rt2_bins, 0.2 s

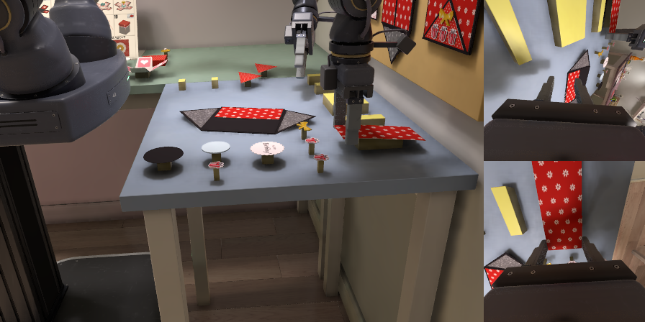R 609 -237 38, 0 0 -100, 0 -100 0, 67. L 586 81 75, -20 -68 -71, -20 -68 71, 40. Camera 399 -920 313, 3 90 -43, 100 -6 -4

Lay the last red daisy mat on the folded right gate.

0 128 128 132 128 128 128 121 128 128 128 128 128 128 162
